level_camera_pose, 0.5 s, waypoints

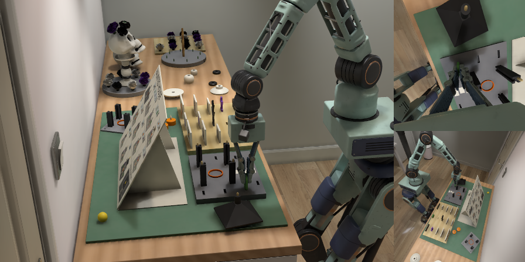R 110 850 1460, -1 100 -1, -99 -1 -10, 4. Base. Camera 918, -2 43 90, 100 4 0
R527713615499600499401499490004 B500500500

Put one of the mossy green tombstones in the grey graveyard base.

R527716615499600499401499490000
